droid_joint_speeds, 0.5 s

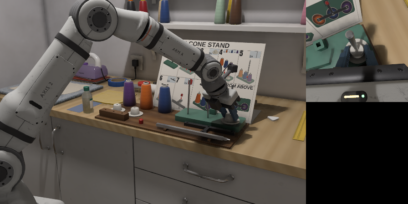R joints 48 34 86 15 26 -23, 560 -517 54, 46 -34 -82, -59 -80 0, 34. Torso joints 414. Camera -449 -511 421, 92 24 -31, 25 -97 -1

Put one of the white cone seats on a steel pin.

[0.00, 0.01, 0.00, 0.01, -0.01, -0.01, 1.00, 0.000]
